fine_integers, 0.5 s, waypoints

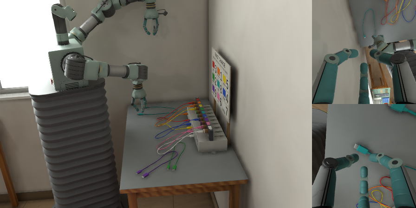R 455 117 47, 3 -2 -100, 88 -48 3, 27, tips 0 -21 146, 19 11 147, -19 11 146. L 600 179 527, 0 0 -100, 0 -100 0, 30, tips 0 23 147, 20 -11 147, -20 -11 147. Camera -118 -1737 902, 32 86 -39, 93 -37 -7
45520,11653,4678,26720,15907,212,2705,0,-2132,14629,1856,1107,14680,-1863,1099,14640,60004,17860,52748,31413,7,-31,2961,0,2279,14687,1964,-1131,14674,-1987,-1149,14661

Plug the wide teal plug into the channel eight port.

45309,13003,1701,26754,15911,403,2743,0,-2147,14634,1878,1115,14689,-1921,1144,14679,59992,17868,52750,31412,9,-42,3052,0,2302,14654,2015,-1176,14672,-2013,-1177,14673
